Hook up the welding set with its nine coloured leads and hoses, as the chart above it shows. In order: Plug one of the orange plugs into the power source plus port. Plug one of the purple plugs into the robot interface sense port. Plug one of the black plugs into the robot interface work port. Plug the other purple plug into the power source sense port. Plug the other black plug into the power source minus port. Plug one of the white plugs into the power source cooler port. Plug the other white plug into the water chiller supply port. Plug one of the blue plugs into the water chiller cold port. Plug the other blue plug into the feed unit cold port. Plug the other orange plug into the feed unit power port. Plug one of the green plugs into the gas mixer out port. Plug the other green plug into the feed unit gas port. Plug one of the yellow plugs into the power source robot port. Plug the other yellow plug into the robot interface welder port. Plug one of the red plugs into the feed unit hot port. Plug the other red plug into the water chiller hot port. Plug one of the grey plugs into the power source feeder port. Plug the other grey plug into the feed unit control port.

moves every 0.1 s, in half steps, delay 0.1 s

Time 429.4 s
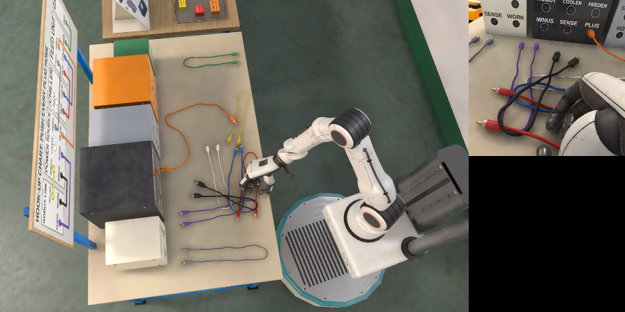C568 R535922382495588454401500511011t524543655i525590657m509562605r486557594l470556585e596771387

R500502498500500500500t500503500i500495500
Ri500495500
Ri500495500
Rt499503500i500495500
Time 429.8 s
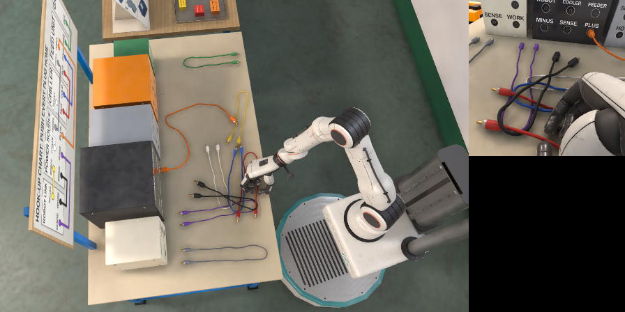C568 R535922382495588453401500511003t525548655i525584657m509562605r486557594l470555585e596771388

Rt499503500i500495500
Rt499504500i500495500
R500502500t500504500i501495500
Rt500504500i501495499
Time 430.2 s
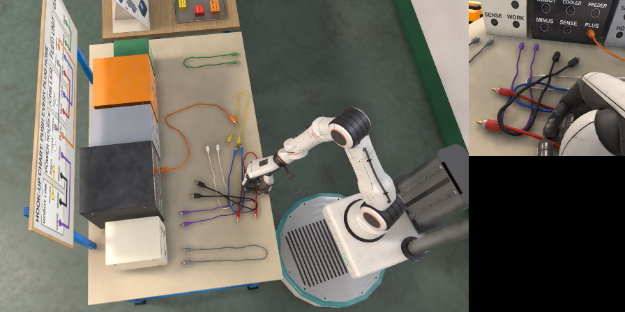C568 R535922382495588453401500511000t525551654i526578657m509562605r486557594l470556585e596771388

R500500498t500504500i501495499
R500496498t499504500i500495499
R500492498t499505500i500495499
R502490498t500502499i501497498r500500499l500500499
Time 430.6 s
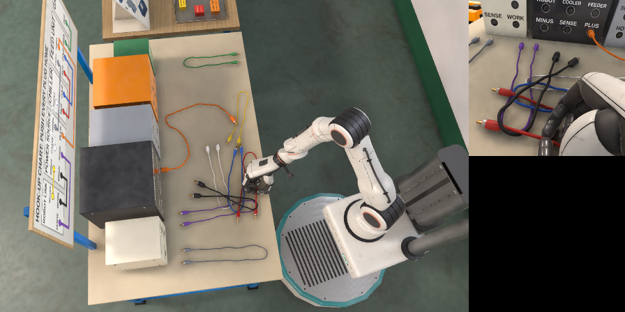C568 R535922382495588453401500511000t525554655i526575658m509562605r486557594l470555585e596771388

R502480498t500505497i501494496m500500497r500501497l500500497
R501464494500498500500t501508495i502491494m500499495r500500496l501500496
R500452490502496500500t501509496i502490495r500500496l501501496
R499450485506494499500i502491495m500500495r500500496l501501496
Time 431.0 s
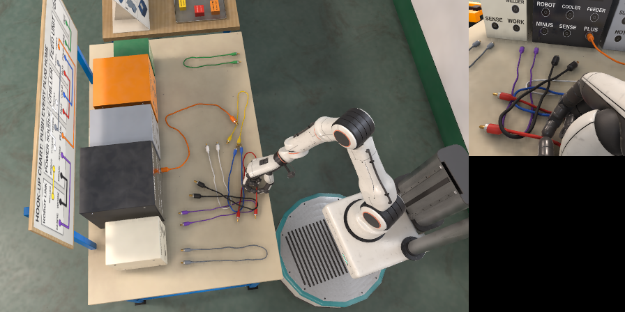C568 R535918382495588453401500511000t525555655i526575657m509561603r486557591l470556582e598768385

R497452483508494500500m500500495r500500496l501501496
R498454481508494500500t500508496r500501496
R498456481508494500500m500500496r500501496l500501497
R498458479508494500500m500500496r500501496l500501497
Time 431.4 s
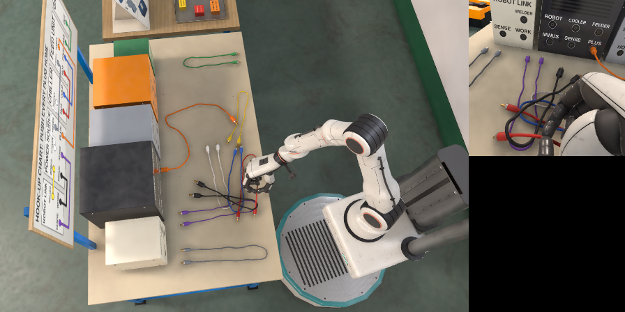C568 R535907379497591458400499507000t525555655i527574657m509561596r486557586l470557578e604760375

R498460481508496500500m500500496r500501496l500501497
R498462481508496500500m500501496r500501496l500501497
R498464481508494500500
R498462481508494500500m500502498r499502498l500501498
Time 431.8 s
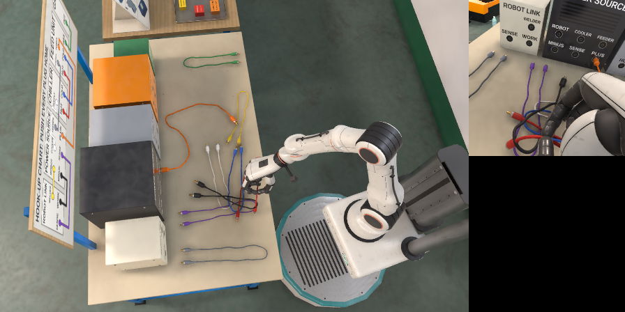C568 R534899375498593464400499504000t525555655i527574657m509561592r486559582l469558574e610754366

R499470485506496499500m500502498
Rr499502499
hold
hold
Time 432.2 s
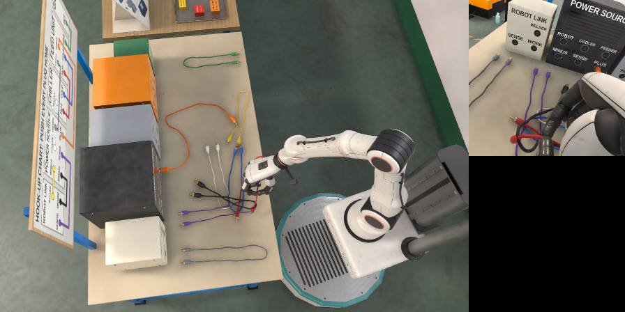C568 R534893372500595469400500501000t525555655i527574657m509564589r486560580l469559572e615750360

hold
R502498498
hold
hold
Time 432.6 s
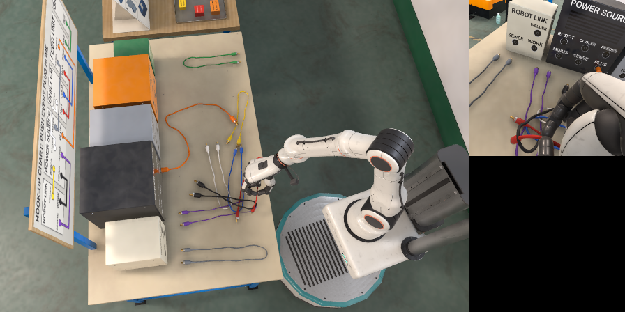C568 R534893372500595469400500500000t525555655i527574657m509564589r486561580l469559572e614751360

hold
hold
hold
R500510498
R499520496502498500500
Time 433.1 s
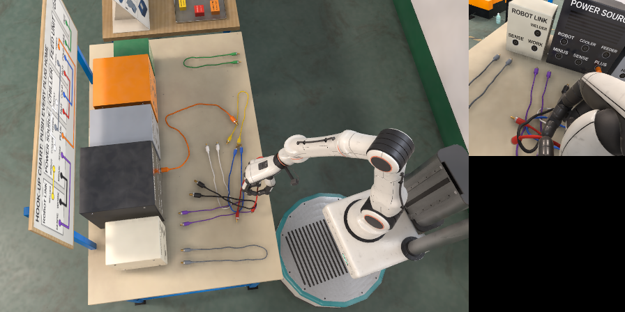C568 R534893372500595469400500500000t525555655i527574657m509564589r486561580l469559572e615750360

R499526494504496501500
R500524492
R501516486504496501500
R502508480504494501500
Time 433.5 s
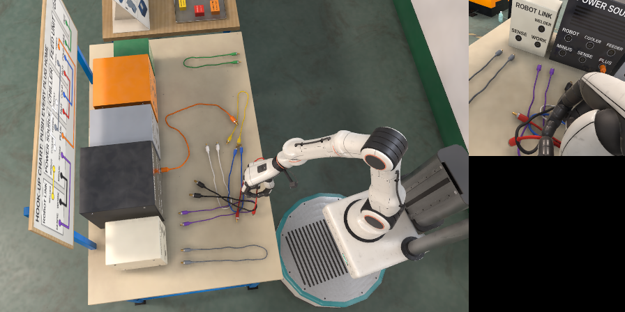C568 R533899371500595470400500499000t525555655i527574657m509564589r486561580l469559572e611752362

R501506476504494501500
R499506473506494501500
R499504473506492501500
R500500471506490501500
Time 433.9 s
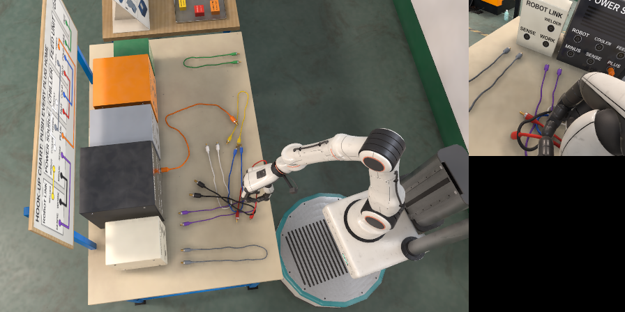C568 R533901367501596474400500494000t525555655i527574657m509564589r486561580l469559572e610752361

R500498469506490501500
R500498469506492501500
R502500482504496501500
hold
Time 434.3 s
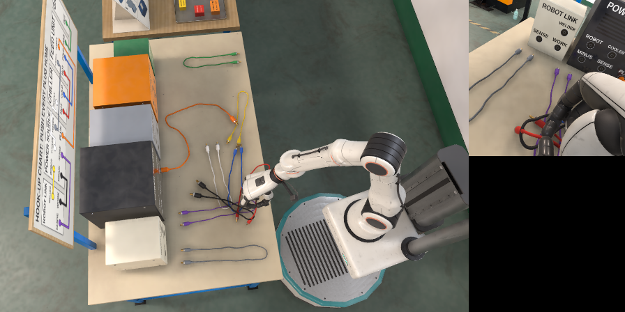C568 R533901361503598478401500487000t525555655i527574657m509564589r486561580l469559572e610751358

R500498500
hold
hold
hold
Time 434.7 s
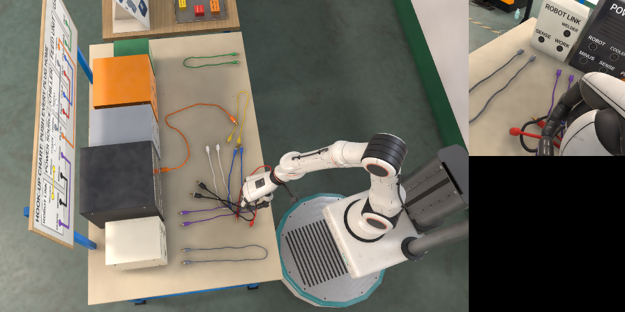C568 R533901360503598479401500487000t525555655i527574657m509564589r486561580l469559572e610751357

hold
hold
hold
hold
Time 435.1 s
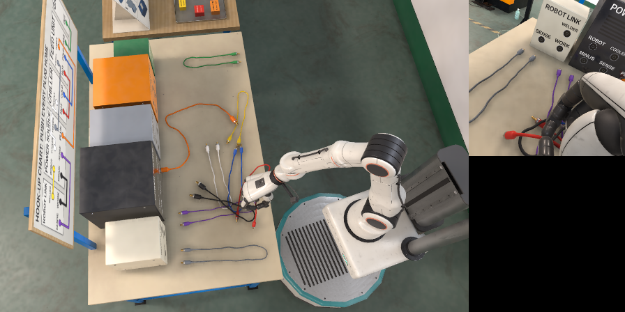C568 R533901360503598479401500487000t525555655i527574657m509564589r486561580l469559572e610751357

hold
hold
hold
hold
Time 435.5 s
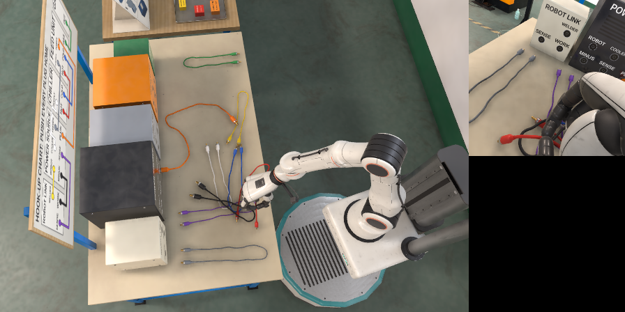C568 R533901360503598479401500487000t525555655i527574657m509564589r486561580l469559572e610751357

R505494515494500499500
R512488533488502498500
R514484544486504497500
R514486544486506497500
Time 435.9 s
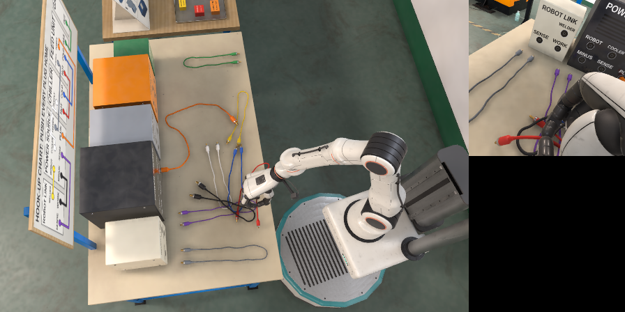C568 R534900363503597475401500487000t525555655i527574657m509564589r486561580l469559572e610752359

R511496549486506497500
R511506555486504497500
R511510559486504497500
R509510559486504497500
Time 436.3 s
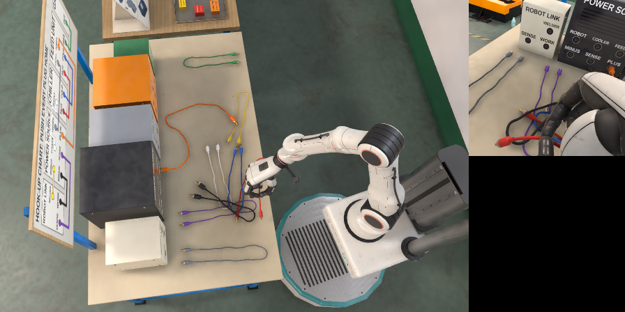C568 R537898373503594465400500491000t525555655i527574657m509564589r486561580l469559572e609754367

R507520548488504498500
R503530537492502498500
R502534529492502500500
R502534529492502500500
